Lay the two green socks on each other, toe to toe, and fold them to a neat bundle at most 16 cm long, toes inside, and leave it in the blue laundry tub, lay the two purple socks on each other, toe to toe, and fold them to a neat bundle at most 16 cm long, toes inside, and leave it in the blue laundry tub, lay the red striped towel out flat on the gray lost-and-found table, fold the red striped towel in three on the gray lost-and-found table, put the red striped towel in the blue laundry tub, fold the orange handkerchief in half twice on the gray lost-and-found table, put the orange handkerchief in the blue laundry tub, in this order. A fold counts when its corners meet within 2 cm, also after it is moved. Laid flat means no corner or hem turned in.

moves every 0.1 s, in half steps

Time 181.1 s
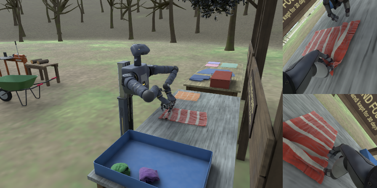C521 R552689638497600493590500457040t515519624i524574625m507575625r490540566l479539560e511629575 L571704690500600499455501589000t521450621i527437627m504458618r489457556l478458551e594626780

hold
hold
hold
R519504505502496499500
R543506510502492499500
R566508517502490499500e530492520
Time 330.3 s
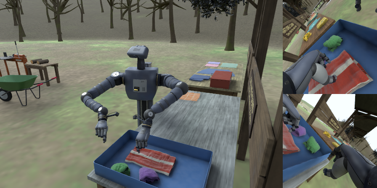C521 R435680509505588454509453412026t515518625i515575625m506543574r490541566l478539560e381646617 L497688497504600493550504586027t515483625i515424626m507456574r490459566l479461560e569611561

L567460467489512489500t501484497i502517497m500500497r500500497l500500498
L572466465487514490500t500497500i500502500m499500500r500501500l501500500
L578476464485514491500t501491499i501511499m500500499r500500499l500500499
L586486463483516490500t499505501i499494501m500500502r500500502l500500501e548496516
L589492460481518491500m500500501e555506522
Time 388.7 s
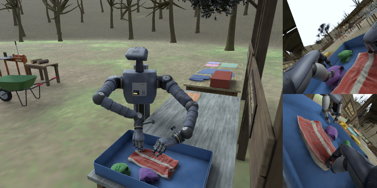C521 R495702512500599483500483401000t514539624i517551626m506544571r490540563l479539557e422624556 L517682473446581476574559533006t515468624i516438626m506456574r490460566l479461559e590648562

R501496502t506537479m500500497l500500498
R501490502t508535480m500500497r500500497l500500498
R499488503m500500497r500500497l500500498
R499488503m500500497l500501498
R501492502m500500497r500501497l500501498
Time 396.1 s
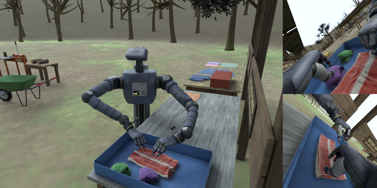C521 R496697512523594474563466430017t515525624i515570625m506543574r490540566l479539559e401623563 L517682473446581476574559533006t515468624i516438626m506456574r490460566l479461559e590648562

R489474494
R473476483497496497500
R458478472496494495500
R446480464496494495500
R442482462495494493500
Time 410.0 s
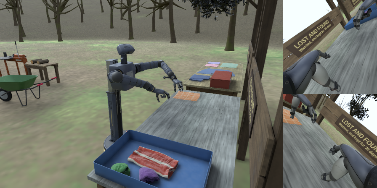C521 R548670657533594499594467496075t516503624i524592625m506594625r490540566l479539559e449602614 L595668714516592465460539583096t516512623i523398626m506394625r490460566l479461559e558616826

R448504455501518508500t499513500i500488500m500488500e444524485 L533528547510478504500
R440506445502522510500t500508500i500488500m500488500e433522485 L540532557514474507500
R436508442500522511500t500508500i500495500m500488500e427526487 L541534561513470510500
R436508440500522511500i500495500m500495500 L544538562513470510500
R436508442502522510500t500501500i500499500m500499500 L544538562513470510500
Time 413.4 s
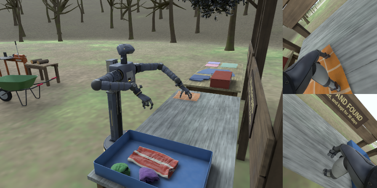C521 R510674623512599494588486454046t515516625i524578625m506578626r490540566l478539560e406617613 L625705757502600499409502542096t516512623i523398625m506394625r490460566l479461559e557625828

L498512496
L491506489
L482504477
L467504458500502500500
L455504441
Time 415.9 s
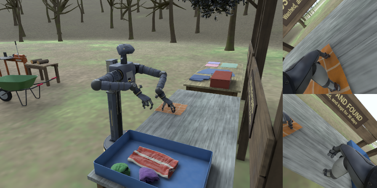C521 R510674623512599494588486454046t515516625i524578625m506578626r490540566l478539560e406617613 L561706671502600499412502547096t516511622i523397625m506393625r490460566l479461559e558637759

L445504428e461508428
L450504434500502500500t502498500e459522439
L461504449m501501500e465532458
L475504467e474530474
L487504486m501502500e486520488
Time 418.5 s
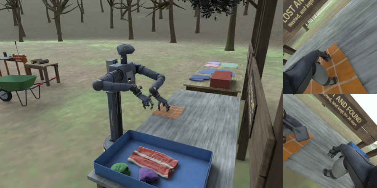C521 R512677630517598491587481454046t515516625i524578625m506578626r490540566l478539560e409617612 L549700666509599495413510547060t515488625i524412625m506413625r490460566l479461559e553644754

R510522550493500490500 L497496571493500488500t500496500i500512500m500511500e527498554
R510524550495500489500e546500491 L499496570493500490500t500498500i500505500m500505500
R510524548496500491500 L499496570495500489500i500503500m500504500
R510524550496500491500 L498496572495500487500t500502500i500501500m500501500
R509524551494500492500 L498496572495500487500t500494499i499505499m500504499r500500499
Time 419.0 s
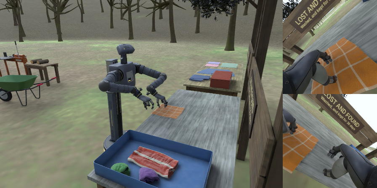C521 R515684643526596486585471455046t515516625i524578625m506578626r490540566l478539560e422618610 L549698685521597489415524546050t515487625i524421625m506421625r490460566l479461559e559645769

R509524551494500492500 L499496570495500487500t500498500i500501500m500501500r499500500
R510524550496500491500e572520500 L499498570493500488500t500493499i500503500m500503500e512498554
R510524550495500489500e573524504 L499498570493498488500t500501500i500499500m500499500r500500501e512494554
R510524548493500490500e573532508 L500496572495498489500i500499500m500499500
R510524548494500492500e573536513 L498496572495500489500
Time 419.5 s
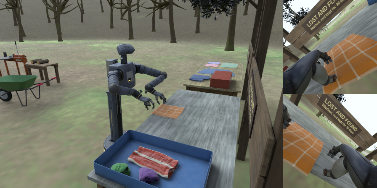C521 R518690657535592481581461457047t515516625i524578625m506578626r490540566l478539560e442625611 L549697705532593483418536544045t515483624i524423625m506423625r490460566l479461559e562644785

R510524548496500491500e571540520 L497496571495500487500
R510522548496500491500 L499496568495500487500
R508520544497500493500 L500498561495500489500
R505516533498500494500 L498500546495500493500
R504510520498500496500 L497498529496500495500
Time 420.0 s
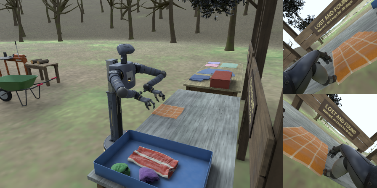C521 R520696668541589479578454458047t515516625i524578625m506578626r490540566l478539560e458636616 L549696721540589478422546542046t515484624i524422625m506422625r490460566l479461559e562644800

R502506510 L499498513
hold
hold
hold
R499508498497500499500t500496500i500503500m500503500 L502508499t500505500i500496500m500496500
R501518497t500493500i500506500m500506500e494518501 L502518499t500507500i500493500m500493500
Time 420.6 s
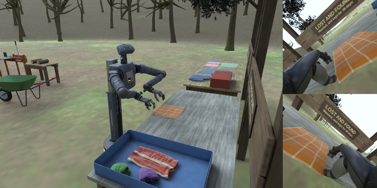C521 R520697668541588478578453459048t515516625i524578626m506579626r490540566l478539560e459637617 L549697721541588477422547542048t515485624i524422625m506422625r490460566l479461559e561645802

R502528495i500506500e485528500 L501530497499500498500
R503536492 L499536494
R503538492499500498500 L501538493e496516486
R503538492 L504538494499500498500
R505532491 L507534495
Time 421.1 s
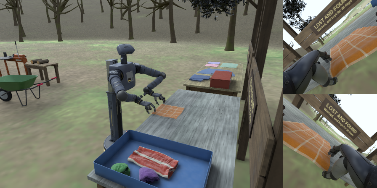C521 R521706666542588477578452459059t515510625i524584626m506584626r490540566l478539560e457644618 L550706720543587477423548541060t515490624i524416625m506416625r490460566l479461559e560650799

R509524492499500498500 L508524494
R514514492 L513512490
R518504490 L518504490
R516500491 L516500491
R510498493t500503500i500496500m500496500e504492500 L512498493t500494500i500505500m500504500
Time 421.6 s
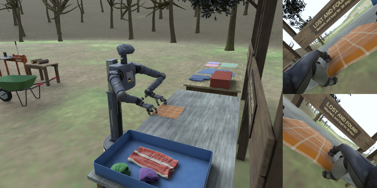C521 R525710664543587477577451459059t515510625i524584626m506584626r490540566l478539560e457645618 L554710718543587477423549541060t515490624i524416625m506416625r490460566l479461559e560651799

R506494498t500504500i500495500m500495500e504490498 L506494498t500493500m500505500
R500490500i500495500m500495500e501492497 L498490501i500505500
R496486502t500504500i500495500m500495500 L496488502t500496500i500505500m500505500
R496486502t500504500i500495500m500495500 L497486503t500496500i500505500m500505500
R498486501i500495500m500494500 L497486503i500505500e504488498
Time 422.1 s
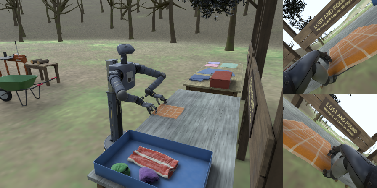C521 R525707664543587477577451459047t515515625i524577626m506576626r490540566l478539560e457643618 L554707718543587477423549541044t515483624i524423625m506423625r490460566l479461559e560649799

R498488501t500504500i500495500m500494500 L498488501t500497500i500505500m500504500
R498490501t500505500i500495500m500494500 L498490501t500496500i500504500m500504500
R498492501t500505500i500494500m500494500 L500492500i500504500m500504500
R500494500t500505500i500494500m500494500 L500494500t500496500i500504500m500504500
R500494500t499506500i500494500m500494500 L500494500t500496500i500504500m500504500
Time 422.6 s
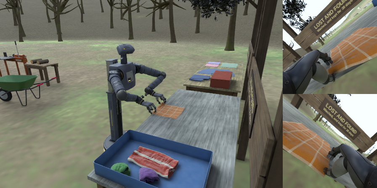C521 R525704664543587477577451459031t516521625i524568626m506567626r490540566l478539560e457642617 L554705718543587477423549541033t515478624i524430625m506429625r490460566l479461559e561647799

R500494500t499506500i500494500m500494500 L500494500t500496500i500504500m500504500
R502496499t500506500i500494500m500494500 L500496500t500496500i500504500m500504500
R502496499t500507500i500494500m500494500 L502496499t500496500i500504500m500504500
R500496500t500507500i500494500m500494500 L502494499t500496500i500504500m500504500
R500496500t500507500i500494500m500494500 Lt500496500i500504500m500504500
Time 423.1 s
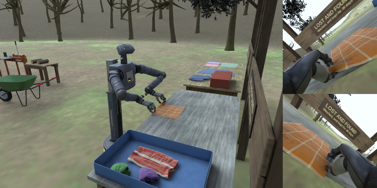C521 R525703664543587477577451459012t515531625i524559626m506558626r490540566l478539560e456641617 L554703718543587477423549541021t515472624i524436625m506435625r490460566l479461559e561647799

Rt500507499i500494499m500494499 Lt500496500i500505500m500504500
R499498503t500507499i500494499m500494499 Lt500496500i500505500m500504500
Rt500506500i500495500 L498498501t500496500i500505500m500504500
Rt500504500m500498500 Lt500495500i500505500m500504500
R500498500t500504500 Lt499495500i500505500m500505500
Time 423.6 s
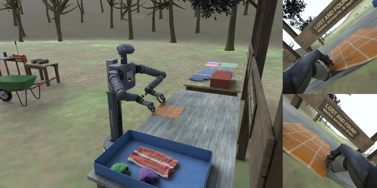C521 R525703664543587477577451459000t515540625i524552626m506551625r490540566l478539560e456641617 L554703718543587477423549541008t516466624i524444625m506441625r490460566l479461559e561647800

Rt501510497i498495498m500496498r500500499l500500499 L500498500t499495500i500505500m500505500
R498498501t502523490i497489495m499489494r500500497l501500497 Lt500495500i500506500m500505500
Rt503524488i497488494m499488493 Lt500495500i500506499m500505500
R500500500t502516493i498492497m499493496r500500497l501501497 Lt500494500i499506499m500505500
R503496497504500505500t501506498i498496499m500497499r500500497l501501497 L504496498502500504500t500492499m500506499
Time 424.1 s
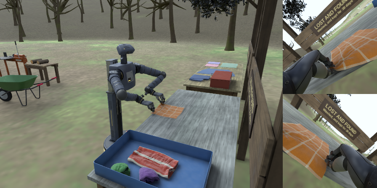C521 R525702664543587477577451459000t515546622i525550625m504546623r490540563l479539557e456641617 L554703718543587477423549541000t514462626i525449626m506447626r490460566l479461559e561647800

R508490494507500510500t500498501i499499500m502502502r500500497 L509490496506500508500t501495498i499503499m500502499
R516482491509500516500t499499500m500502501r500500497l500500498e501464493 L515482494509500516500t502480492i497509496m499509495r500500498l500500499
R521476487511500521500t499500499i500498499r500501498l500501499e504452494 L519476490512500523500t504466484i495516493m498515491r500500497l500500497
R524472485513500525500 L523472488514500527500t507456476i493520490m497520488l501500497
R524470485514500527500i499498499r500501500 L525470487515500526500r500500497
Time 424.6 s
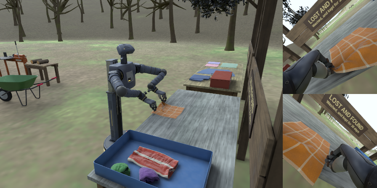C521 R528699662530594484583466456000t516543623i525551626m505548624r490540560l479540554e456631615 L557699716530594484417534544000t513463625i522451625m506449626r490460564l478461557e563638802

R522470486514500527500l500500501 L525470487515500526500r500500497l501499498e509454505
R521472487513500525500 L524472490513500525500l501499498e506454499
R516480491510500519500r500500501 L517480493510500518500r500500497l500500498
R511488495507500512500 L511488495505500511500l500500498
R506492498 L506494498502500506500r500499497l500500498
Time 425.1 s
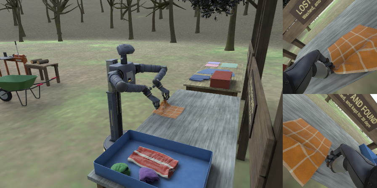C521 R533692659508600496588491453000t516543623i524551625m505548624r490541561l479541555e457622614 L562692714509599495412510547000t514462625i524451625m507449626r490460560l479460554e565629802

R500498500501500502500 Ll500499498
Lr500499498l500499498
Lr500499498
Rm500502501 Ll500499499
R500500500m499502501 Lr499499499
R499500503499500498500t500496500i500503500m500506501l500499501 Lr499499499
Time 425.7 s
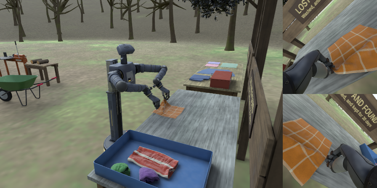C521 R533691659508600496588491453000t516543623i524551625m505549624r490541561l479540555e457621614 L562692714508600496412509547000t514462625i524451625m507449626r490458556l478458551e565629802

R498500505498502496500t499484502i502513502m500517503r500500502l500500502 Lr499498499
R493504509496502495500t500474501i501524501m500522502r500498503l500500502
R491506515495504493500t500476500m501523500r500498503l500500502
R491506519494506492500t500485500i499516499m501515499r500500502l500500502
R489506520493504490500t500494500i499507499r500500502
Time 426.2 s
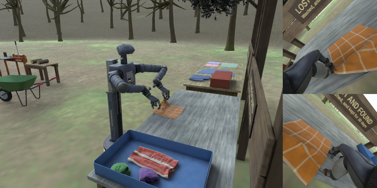C521 R532693662513599492586485451043t515517624i525575626m505576626r490539564l478540558e459624615 L562692714508600496412509547000t514462625i524451625m507449626r490457556l478458551e565629802

R489506520493504488500i499503499l500500501e522512510
R489506520493506490500r500500502l501499502
R491506519493506490500t500501500m501499499l501499501
R492506521493506490500i499500500
R489506520492506491500
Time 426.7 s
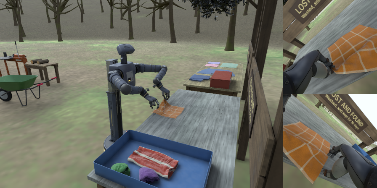C521 R529694668523596484580472448047t515516624i524578625m507577625r490540566l479539559e465629618 L562692714508600496412509547000t514462625i524451625m507449626r490457556l478458551e565629802

R489508520492504491500
R489508520493504490500
R489506520493506490500
R491506519493506490500
R492508521493504490500
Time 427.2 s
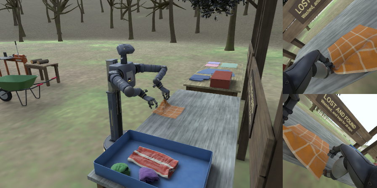C521 R526696673531592476575461446046t515516624i523578625m507577625r490540566l479539559e472636623 L562692714508600496412509547000t514462625i524451625m507449626r490457556l478458551e565628802

R489508520493504490500
R490506517494506492500e525522522
R493504514495504493500e522516521
R496504510496502495500e515512515
R496508506
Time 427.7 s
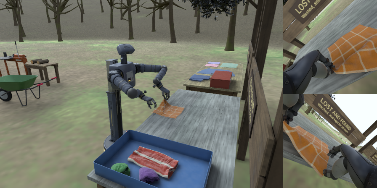C521 R525697677537588471570453446046t515516624i523578625m507577625r490540566l479539559e478642628 L562692714508600496412509547000t514462625i524451625m507449626r490457556l478458551e565629802

R499514503
R500524500
R500532500
R500536500
R499536498e501516508
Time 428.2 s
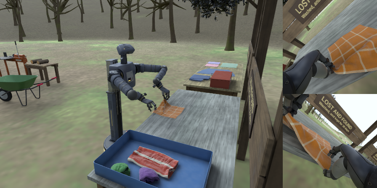C521 R525705677537588471570453446046t515516624i523578625m507577625r490540566l479539559e477646630 L562692714508600496412509547000t514462625i524451625m507449626r490457556l478458551e565628802

R501530497e502510506
R507522495e499506503
R511512491e497500499
R514502487e499492498
R515498489
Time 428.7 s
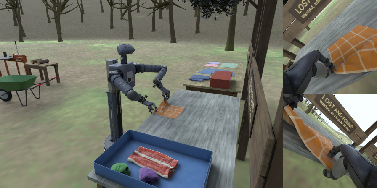C521 R527709674537588471570453446046t515516624i523578625m507577625r490540566l479539559e477647630 L562692714508600496412509547000t514462625i524451625m507449626r490457556l478458551e565629802

R511498491
R507500495
hold
hold
R500496500498500496500
